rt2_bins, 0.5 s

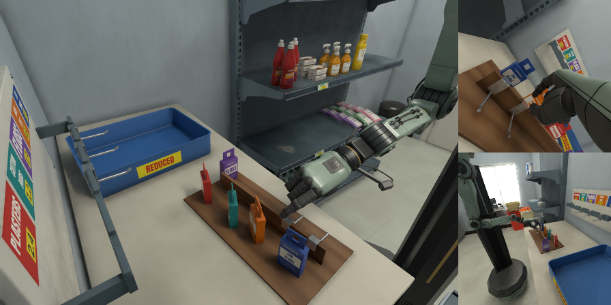R 293 415 85, 49 26 -84, 25 88 41, 0, tips 23 63 142, 28 104 150, 7 43 92, -13 40 81. Camera 178 892 552, 45 -70 -54, -84 -54 -1

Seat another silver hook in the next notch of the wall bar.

0 128 128 125 128 127 130 255 128 128 128 128 128 128 128 128 128 128 128 128
